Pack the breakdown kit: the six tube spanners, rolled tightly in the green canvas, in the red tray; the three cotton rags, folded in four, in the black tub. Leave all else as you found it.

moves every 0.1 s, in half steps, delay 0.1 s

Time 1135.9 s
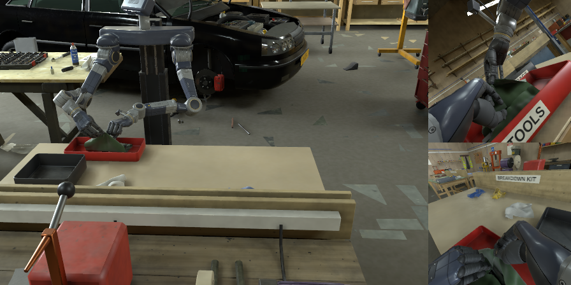C525 R365707707563574521532500405000t514541625i519554626m504551625r487547622l472549610e320695794 L371723718468574441536567565003t515466624i516440626m506456575r490460566l479460559e470709796

hold
hold
hold
hold
R502498504 L505496507499500501500
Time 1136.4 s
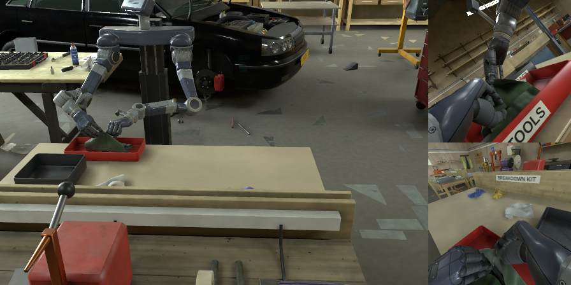C525 R365707707563574521532500405000t514541625i519554626m504551625r487547622l472549610e320694794 L371723718468574441536567565003t515466624i516440626m506456575r490460566l479460559e470709796

R500496506 L508494512
R500496506 L509494519496500502500
R502496507 L509494522496500502500
R502496507 L509494525496500502500
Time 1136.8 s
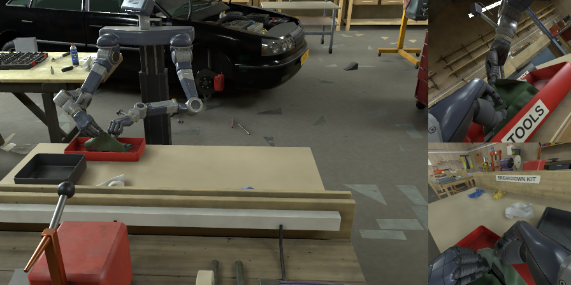C525 R365706708564574521532500405000t514541625i519554626m504551625r487547622l472549610e320695795 L373722721467573440535569564003t515466624i516440626m506456575r490460566l479460559e472711800

R500496508 L509492525494500503500
R502498510 L511492524493500505500
R502498510500498500500 L509492525493500505500
R502496510 L509492525493500505500
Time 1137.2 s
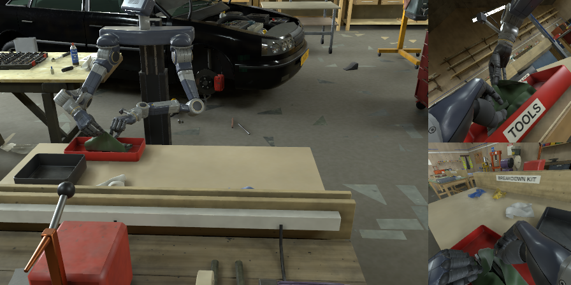C525 R365706710563574522532500405000t514541625i519554626m504551625r487547622l472549610e320696796 L375720726465569436533572561003t515466624i516440626m506456575r490460566l479460559e473715807

R502496513 L508492524490500505500e503514532
R502498513 L508494524490500505500
R502498513 L509496525493500505500
R502496513 L509496525493500505500
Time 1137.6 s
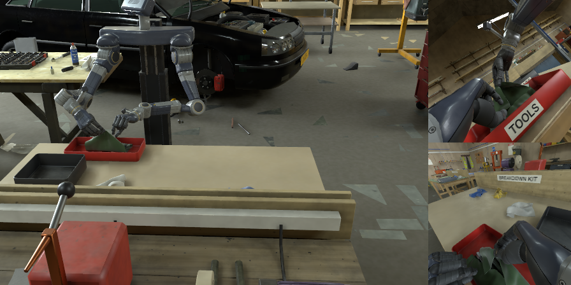C525 R365706712563574522532500405000t514541625i519554626m504551625r487547622l472549610e320697797 L376719731463564432530577556003t515466624i516440626m506456575r490460566l479460559e473718816

R502496513 L509496525492500503500
R502498510 L508498524492500503500
R502498510 L507498522493500505500
R502498510 L505498518496500504500
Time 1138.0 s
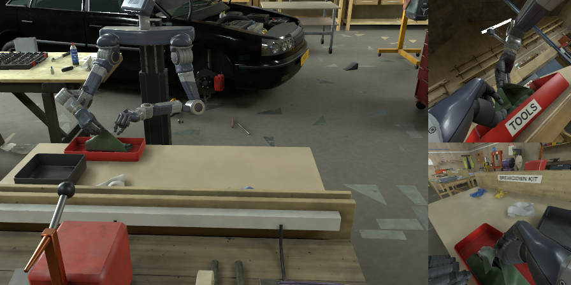C525 R365706714563574522532500405000t514541625i519554626m504551625r487547622l472549610e319698799 L378718736461559429528581552003t515466624i516440626m506456575r490460566l479460559e472721826

R502498507 L505498513497500503500
hold
hold
hold
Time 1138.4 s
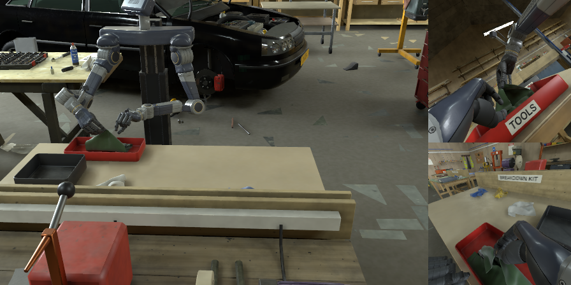C525 R365706714563574522532500405000t514541625i519554626m504551625r487547622l472549610e319699799 L378718737461557428527582551003t515466624i516440626m506456575r490460566l479460559e472721828

hold
hold
L503500503
hold
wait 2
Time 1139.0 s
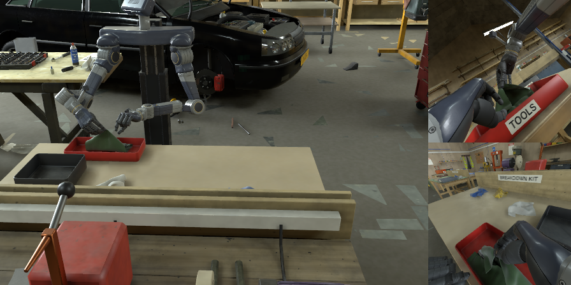C525 R366706714563574522532500405000t514541625i519554626m504551625r487547622l472549610e319699799 L378718737461557428527582551003t515466624i516440626m506456575r490460566l479460559e472721828

R500496506499502501500 L503498508
R502492510496504502500 L505498513
R503488514496504502500 L506496514499500499500
R502488515494504503500 L506496517
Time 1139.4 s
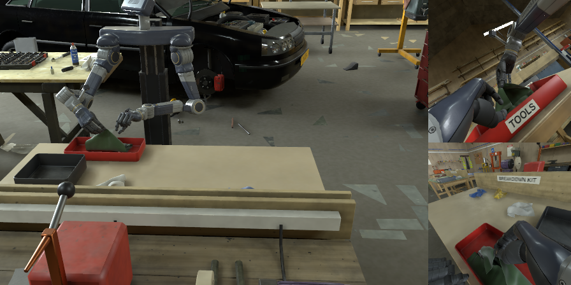C525 R366705716563575519530499405000t514541625i519554626m504551625r487547622l472549610e319700801 L379718739461557428527582550003t515466624i516440626m506456575r490460566l479460559e473721829

R502490515494504503500 L506498517
R502492518496504502500 L506498517500502500500
R502494518496504502500 L505498515500504500500
R502496518494506503500 L508500512500506500500
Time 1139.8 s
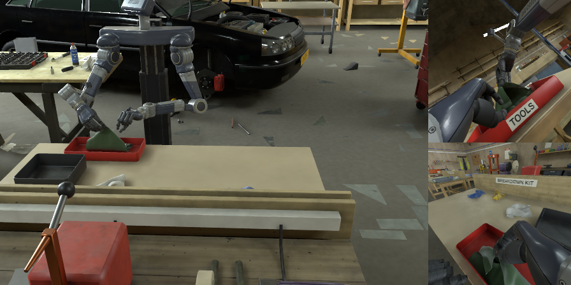C525 R366703719562577514527496404000t514541625i519554626m504551625r487547622l472549610e319703804 L380718742460557428528582550003t515466624i516440626m506456575r490460566l479460559e478720827

R502498518496506502500 L508500512500508500500
R502498521494504500500 L506500511500508500500
R502500521496504502500 L506500511500506500500
R502500521496506502500 L506502511500506500500
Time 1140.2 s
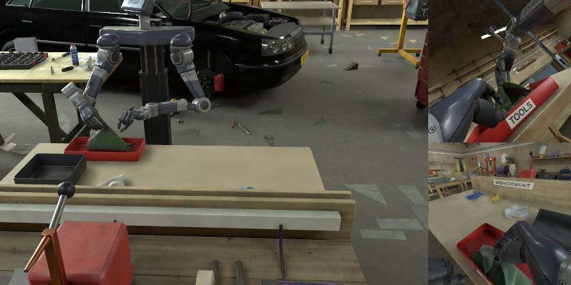C525 R366703723561579508522492403000t514541625i519554626m504551625r487547622l472549610e320707809 L381718745456557431531582548003t515466624i516440626m506456575r490460566l479460559e483717825

R502502518496506502500e501512523 L505502510500508500500
R502502518496506502500 L505500510500508500500
R502502518496506502500 L505500510500506500500
R504504520496504502500 L505500510500506500500
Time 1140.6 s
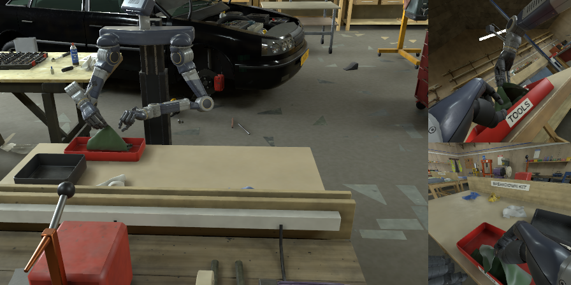C525 R366704726561579502518489402000t514541625i519554626m504551625r487547622l472549610e321710814 L381719746452557433534582546003t515466624i516440626m506456575r490460566l479460559e487715823

R502504518494504503500 L506500508500508500500
R502502515496504502500 L505500507500506500500
R502502513497504500500 L503500506500504500500
R500500508
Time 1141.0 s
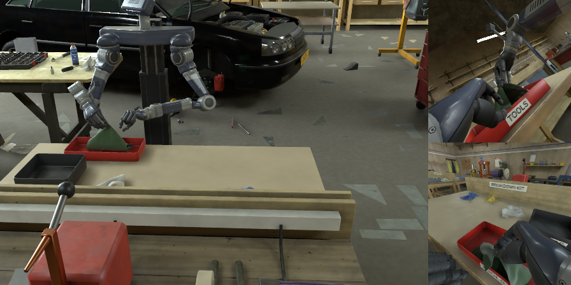C525 R367705729560580498515486402000t514541625i519554626m504551625r487547622l472549610e323713819 L382719747450557435535582545003t515466624i516440626m506456575r490460566l479460559e490713822

R500500506499502501500 L502500504500502500500
hold
hold
L501498501
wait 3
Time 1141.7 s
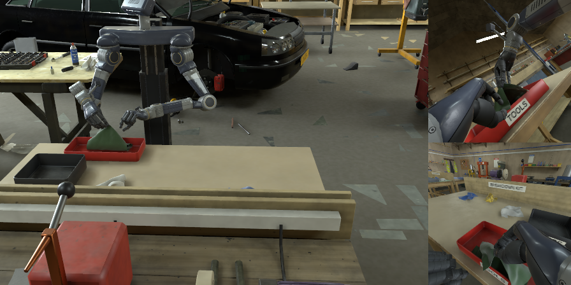C525 R366706729559580497515486402000t514541625i519554626m504551625r487547622l472549610e324713819 L382719748449557436536582545003t515466624i516440626m506456575r490460566l479460559e490713822

hold
hold
L499498501
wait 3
L499502499499500501500t500502501i500498500
L497506494497502503500
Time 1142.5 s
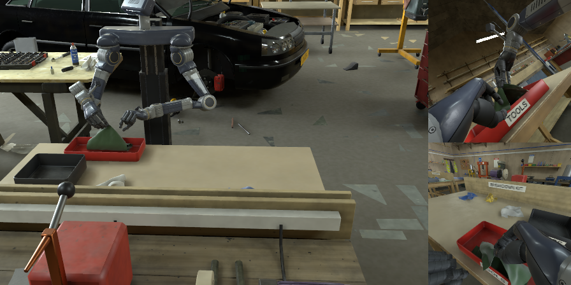C525 R366706729559580497515486402000t514541625i519554626m504551625r487547622l472549610e324713819 L382719747449557436536582545003t515466624i516440626m506456575r490460566l479460559e490713822

L495508493497502503500t500502500
L495508490497502503500e489506500
L494508489496504504500e490504496
L494510489494504503500
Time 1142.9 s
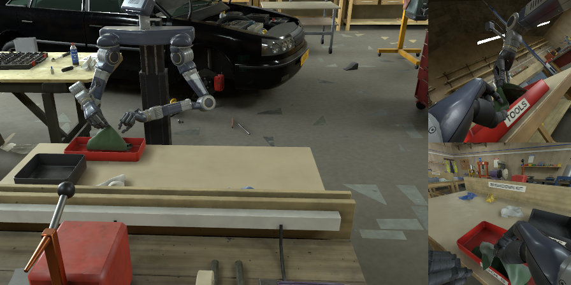C525 R366706729559580497514486402000t514541625i519554626m504551625r487547622l472549610e324713819 L381721745447555435535584542006t515469624i516438626m506456575r490460566l479460559e488714822

L494510489494504503500
L494508489496502504500
L494508489497502503500
L492508488497502503500
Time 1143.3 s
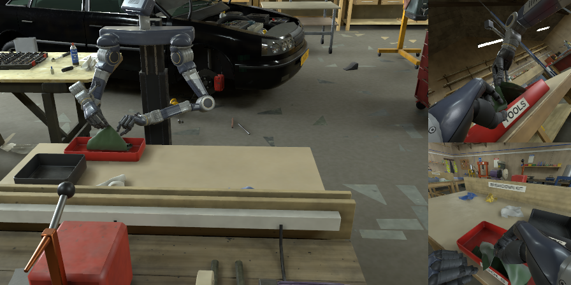C525 R366706729559580497514486402000t514541625i519554626m504551625r487547622l472549610e324713819 L379723742444551435533586539006t515469624i516438626m506456575r490460566l479460559e487713817

L491504489497502503500
L491502489
L491502486
L491500486e486504492
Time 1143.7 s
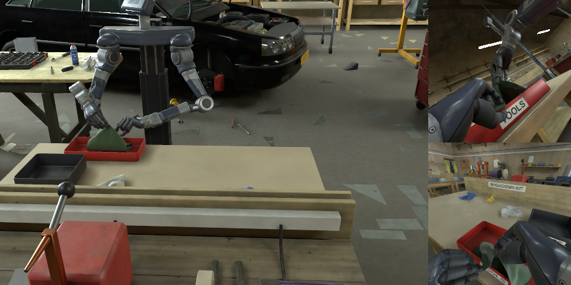C525 R366706729559580497514486402000t514541625i519554626m504551625r487547622l472549610e324713819 L377724739443550435533587537006t515469624i516438626m506456575r490460566l479460559e485712813

L492500488
L493500490
L493500493
L496500496
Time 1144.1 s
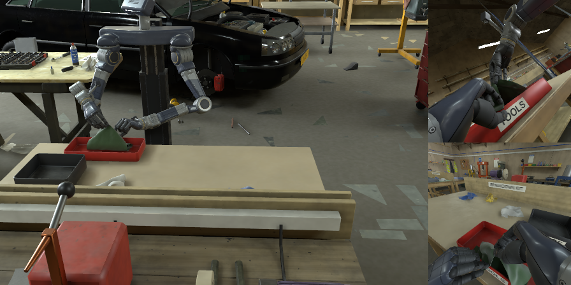C525 R366706729559580497514486402000t514541625i519554626m504551625r487547622l472549610e324713819 L374724736443550435533587537006t515469624i516438626m506456575r490460566l479460559e483713811

hold
hold
hold
L503496500t500495500i500505500
L504494498
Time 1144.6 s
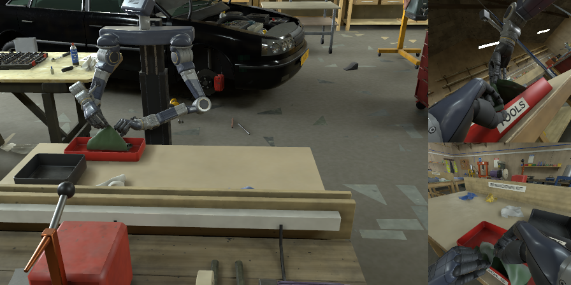C525 R366706729559580497515486402000t514541625i519554626m504551625r487547622l472549610e324713819 L374724735443550435533587537005t515468624i516439626m506456575r490460566l479460559e483713811

L504494498t500495500i500506500
L501494499t500496500i501506500
L499494499t500496500i501506500
L499494501t500496500i501506499
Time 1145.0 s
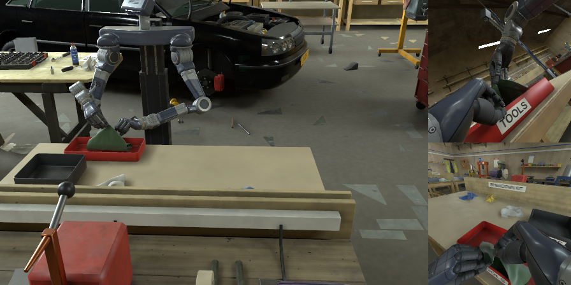C525 R366706729559580497515486402000t514541625i519554626m504551625r487547622l472549610e324713819 L374723735443550435533587537000t515462624i516446626m506456575r490460566l479460559e483713810

L499494501t500495500i501506498
L500496500500500500500t500495500i501506498
Lt500493499
Lt500492499i500504499
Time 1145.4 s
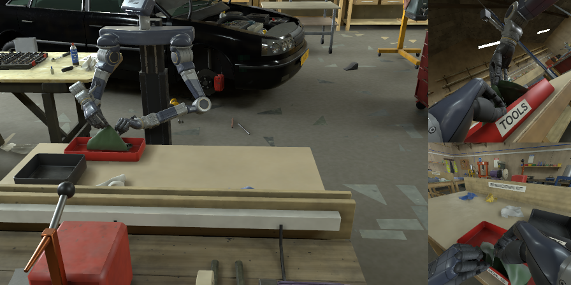C525 R366705729559580497515486402000t514541625i519554626m504551625r487547622l472549610e324713819 L374723735443550435533587537000t515461626i517449625m506456575r490460566l479460559e483713811

Lt500491499
L501498501t500493498i500502499
Lt501482494i503515494m500501498r500500499l500500499
Lt503470488i505526488m500500497r500500497l500500497
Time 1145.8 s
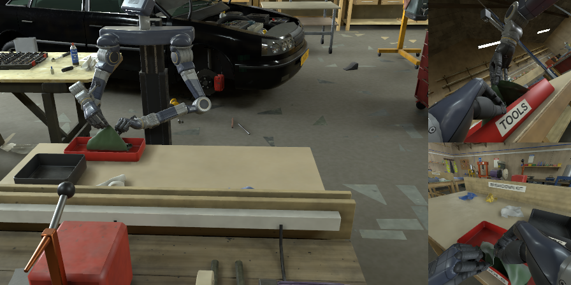C525 R366706729559580497514486402000t514541625i519554626m504551625r487547622l472549610e324713819 L374723735443550435533587537000t515461626i518450625m506456574r490460566l479460559e483713811

Lt504460482i506533481m500500497
Lt503466487i504526487m500500497r500500497l501500498
Lt503476492i503518492m500500497r500500497l501499498
Lt503477492m500500497l501499498
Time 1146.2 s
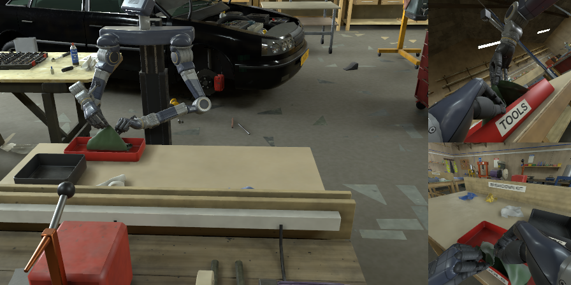C525 R366706729559580497514486402000t514541625i519554626m504551625r487547622l472549610e324713819 L374723735443550435533587537000t514459626i517449626m506456570r490460562l479460556e483713811

Lt503475491i504521490m500500497r500500497l500500498
Lt504474490i505524489m500500497r500500497l500500498
L501496501501500499500t504469487i505528486m500500497l500500498
L504494504504500498500t503475491i504523490m500500497r500499497l500499498
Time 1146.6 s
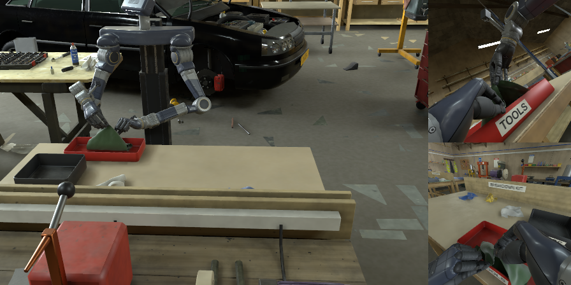C525 R366706729559580497515486402000t514541625i519554626m504551625r487547622l472549610e324713819 L374723735443550435533586538000t513459626i516448626m506456566r491460559l479460553e483713811

L510490507504500498500t503477492i504521491m500500497
L515488511507502498500t503479493i503520492l500499499
L515484511508502497500m500499498r499499499l500499499
L516482509511500497500
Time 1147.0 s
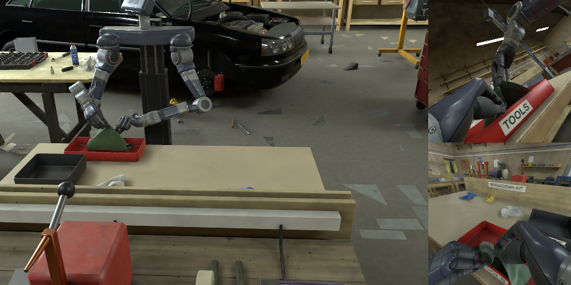C525 R366706729559580497515486402000t514541625i519554626m504551625r487547622l472549610e324713819 L377720736443555438535584542000t514460626i517448626m506456563r490459556l478458551e483715817

L516478506510500498500r499498499
L516474504508500500500e529482475
L516480501513500498500e543464447
L516484501514500497500e544454440
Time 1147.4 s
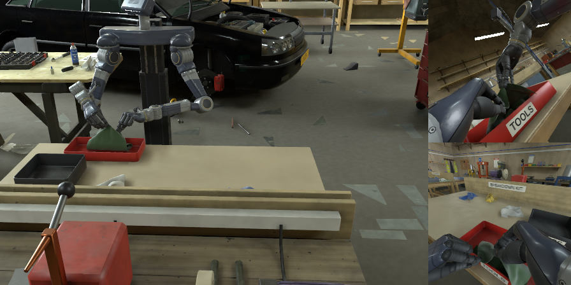C525 R366706729559580497514486402000t514541625i519554626m504551625r487547622l472549610e324713819 L380716737444560443536579549000t514460626i517448626m506455563r490457556l478458551e488712815

L517482499513500498500e542450443
L517480499514500499500e536450446
L515480498516500501500e531450449
L513480495516498501500e526450451
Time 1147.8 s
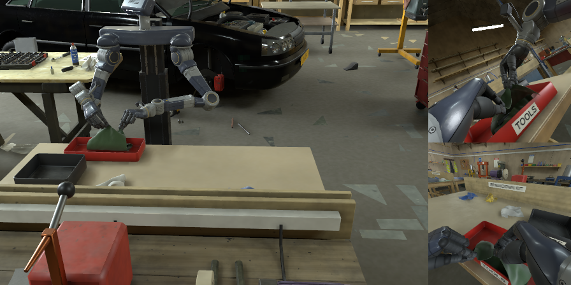C525 R366706729559580497514486402000t514541625i519554626m504551625r487547622l472549610e324713819 L384713736445567450537573557000t514460626i517448626m506455563r490457556l478458551e496702803

L512480492517498499500e521448451
L511478491518500501500e518446454
L509478490518500501500e515442457
L509480490520498502500e514440458
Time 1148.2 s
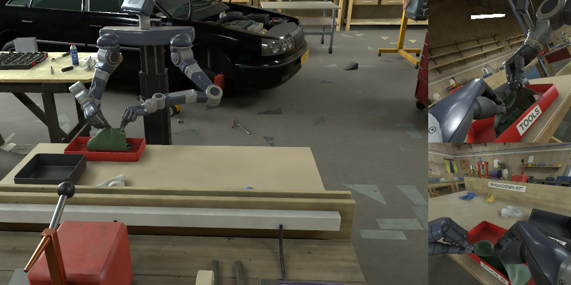C525 R367705729559580497515486402000t514541625i519554626m504551625r487547622l472549610e324713819 L386709734445573459536565567000t514460626i517448626m506455563r490457556l478458551e500690794

L508482488520498502500
L505486486520500502500
L504488487517500502500
L502490491511498502500
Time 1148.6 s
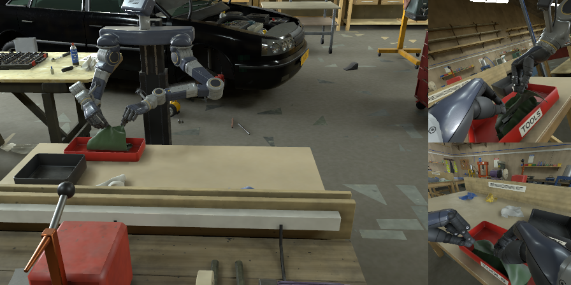C525 R367706729559580497514486402000t514541625i519554626m504551625r487547622l472549610e324713819 L387706731444577470534555576000t514460626i517449626m506455563r490457556l478458551e501678786

L503494497507498501500
L503496500
L501498501
hold
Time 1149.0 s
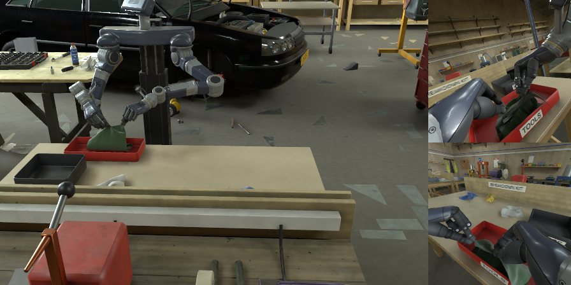C525 R367706729559580497515486402000t514541625i519554626m504551625r487547622l472549610e324713819 L387705731443578472534553578000t514460626i517449626m506455563r490457556l478458551e502676785

hold
R500500506 L500502506
R500502508497500500500 L502506510500502500500
R500506511 L502508513
R502508515497502500500 L503508514500502503500
R501508517 L503508514
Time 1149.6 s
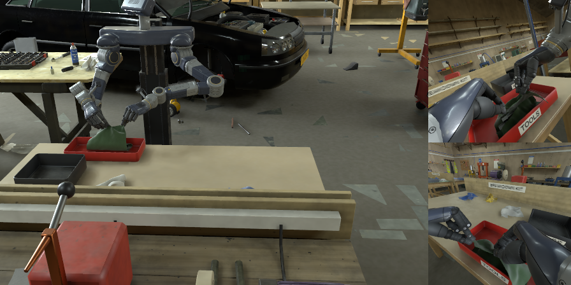C525 R367707731559580496514485402000t514541625i519554626m504551625r487547622l472549610e326715822 L388707732443577473534553578000t514460626i517449626m506455563r490457556l478458551e502678787

R502508515497500500500 L503510514
R501508514497500500500 L503510514500502503500
R501510514497502500500 L505510513
R501510514 L502512513501502501500
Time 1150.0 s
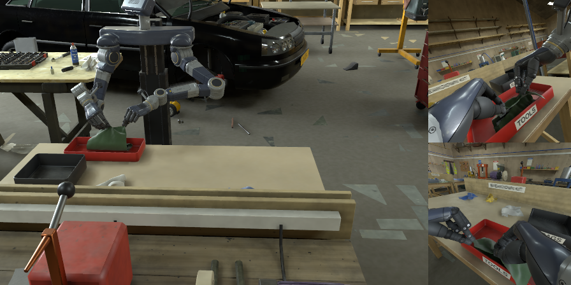C525 R367709733559580494513483402000t514541625i519554626m504551625r487547622l472549610e328717826 L388709735441576473534553577000t514460626i517449626m506455563r490457556l478458551e503682790

R501510514497500503500 L502512513501502501500
R501510514497502503500 L503512511
R501510514497502500500 L502512513500500503500
R501510514497500500500 L502512513
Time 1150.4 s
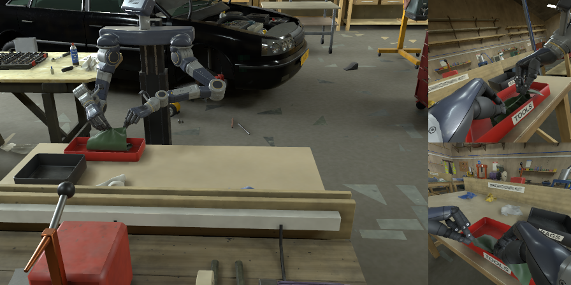C525 R367711736558581491512481403000t514541625i519554626m504551625r487547622l472549610e332719831 L389712737440576475534553578000t514460626i517449626m506455563r490457556l478458551e504686794

R501512514 L503512511501502501500
R502512513499502501500 L502512510
R502512513496502502500 L502512510501502501500
R500512511 L503512508500502503500
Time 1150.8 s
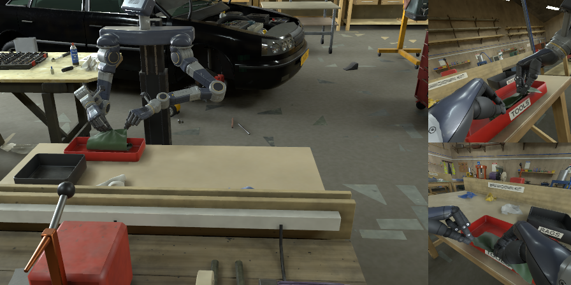C525 R367714738558581490511479403000t514541625i519554627m504551625r487547622l472549610e335721835 L389715739439575476534553578000t514460626i517449626m506455563r490457556l478458551e504688796

R500512511497500500500 L503514508e502510513
R500512511 L500514508501500501500
R500514511499500501500 L502512507501502501500
R500514511497500503500 L502512507500502503500
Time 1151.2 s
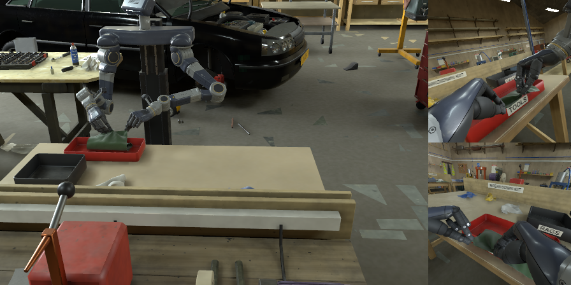C525 R367717740557581488511477403000t514541625i519554627m504551625r487547622l472549610e339722838 L389718741437574477534553578000t514460626i517449626m506455563r490457556l478458551e505690799

R500510508496500502500 L502512507
R500508508 L500508506501500501500
L502504504
R499502504 L501502501
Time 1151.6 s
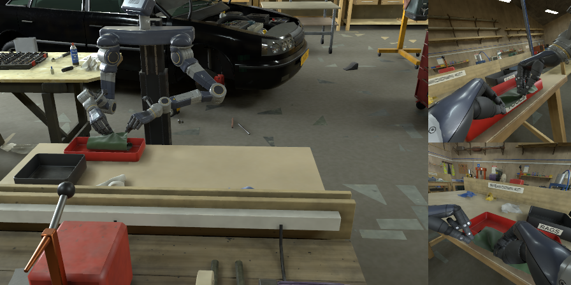C525 R367720741557581486511476404000t514541625i519554627m504551625r487547622l472549610e342723841 L390720742436574478534553578000t514460626i517449626m506455563r490457556l478458551e504693802

R500500503
hold
L500498503
hold
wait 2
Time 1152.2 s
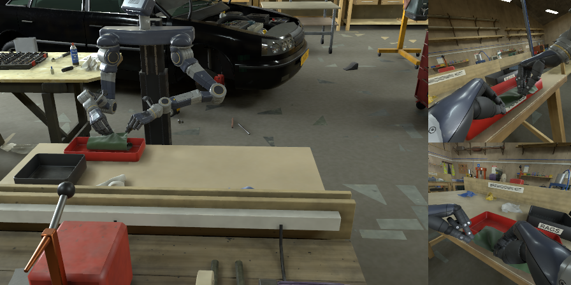C525 R367720741557581486511476404000t514541625i519554627m504551625r487547622l472549610e342723841 L390720742436574478534553578000t514460626i517449626m506455563r490457556l478458551e504693802

Lt503480493i503516493m500500501r500500501l500500501
Lt502491496i501506497m500501505r500501504l501502502
Lt502504498i500495499m500503508r500502508l501501504
L502500504499500501500t502508499i499491500m500500507r500501506l500502504
Lt502510499i499490500m500500503l500501503
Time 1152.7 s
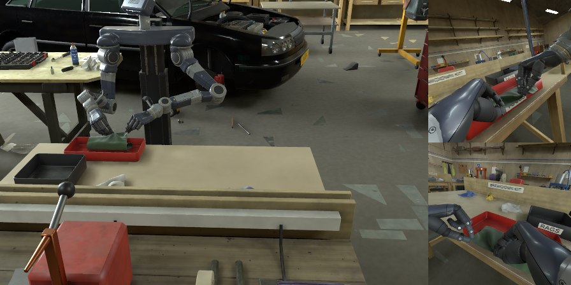C525 R367720741557581486511476404000t514541625i519554627m504551625r487547622l472549610e342723841 L390720742436573477534553578000t515462624i516444625m506457570r490459562l479460555e504693802

Lm500500502r500500502
Lt500502500i499498500m500500502r500500502l500500502
Lm500500502r500500502
Lm500500502l500500502
Lr500501501
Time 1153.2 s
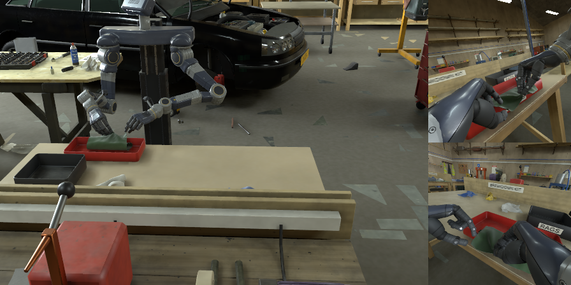C525 R367720741557581486511476404000t514541625i519554627m504551625r487547622l472549610e342723841 L390720742436573477534553578005t515468624i515438625m507457574r490460566l478460558e504694803

Ll501500501
Ll501500501
hold
Ll500501501
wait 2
L506494505500506497500
L515488511501512493500
L522482509501516490500
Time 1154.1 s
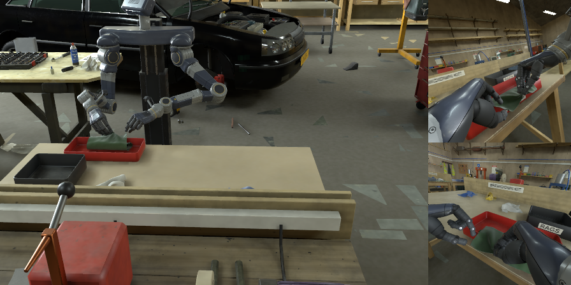C525 R367720741557581486511476404000t514541625i519554627m504551625r487547622l472549610e342723841 L391719743437575480538552576005t515468624i515438625m507457574r490460566l478461560e507688800

L524478506500520489500
L518480501495524487500
L513486495490526488500
L509488490487528488500
